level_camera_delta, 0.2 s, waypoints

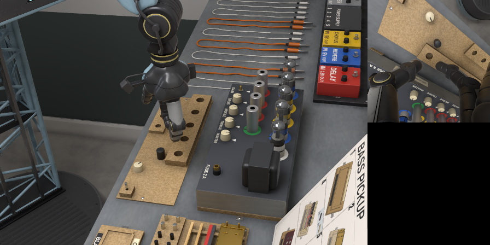R -78 774 1036, 0 100 0, -30 0 95, 26, tips 0 -26 175, 30 121 161, 0 24 178, -30 121 160. Camera 867, -4 59 80, 100 7 0

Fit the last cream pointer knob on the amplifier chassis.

R448513481500507500501t500499500i500504496m500500500r500503497
